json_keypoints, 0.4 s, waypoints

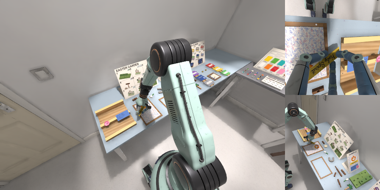R 410 -8 68, -17 29 -94, 46 87 18, 25, tips 0 -22 146, 16 9 145, -18 11 146. Base. Camera 40 172 734, 58 -32 -75, -48 -88 0
{"arm": {"points": [429.9, -42.9, 181.2, 399.3, -27.7, 64.0, 420.2, 11.2, 72.3], "thumb": [0.0, -21.5, 146.5], "index": [16.1, 9.2, 145.5], "middle": [-18.3, 11.1, 146.2]}, "base": [0.0, 0.0, 0.000]}

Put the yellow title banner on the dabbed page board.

{"arm": {"points": [437.4, -90.7, 160.0, 414.9, -66.8, 42.6, 444.7, -37.7, 50.5], "thumb": [0.0, -20.1, 146.0], "index": [15.8, 9.1, 145.3], "middle": [-16.5, 9.6, 145.8]}}
